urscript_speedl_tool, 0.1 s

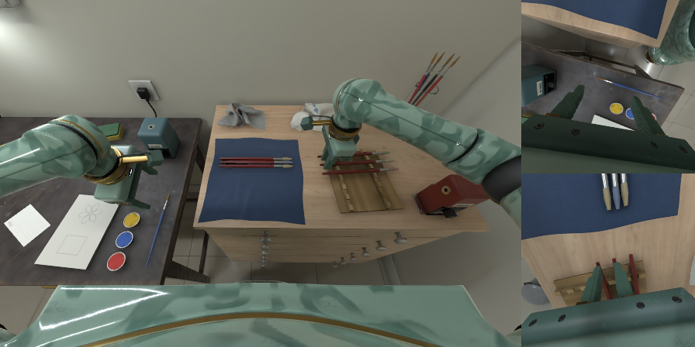R 192 460 329, -1 100 -1, -5 1 100, 21. L -279 426 222, 0 98 18, 0 18 -98, 79. Base. Head 0 58. Camera 1339, 0 85 53, 100 0 0

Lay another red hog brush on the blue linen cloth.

speedl(in_tool([-0.186, -0.039, 0.003, 0.00, 0.00, 0.00]), a=5) # right
rq_move(206) # right
speedl(in_tool([0.000, 0.000, 0.000, 0.00, 0.00, 0.00]), a=5) # left
rq_move(72) # left
set_base([0.000, 0.000, 0.00])
set_head([0.00, 0.00])
